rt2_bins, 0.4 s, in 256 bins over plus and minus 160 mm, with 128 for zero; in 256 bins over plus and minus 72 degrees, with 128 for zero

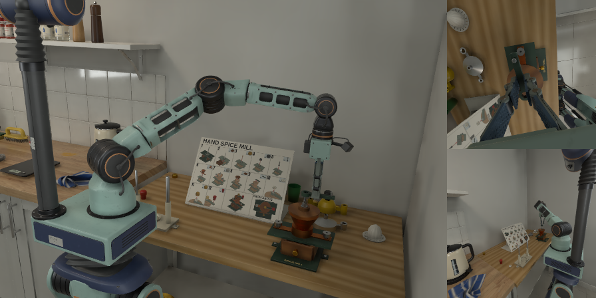R 387 -523 230, 2 0 -100, -99 -10 -2, 13. Base. Camera -758 -688 706, 88 38 -29, 41 -91 3

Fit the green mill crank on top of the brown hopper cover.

0 128 129 113 128 128 128 255 128 128 128
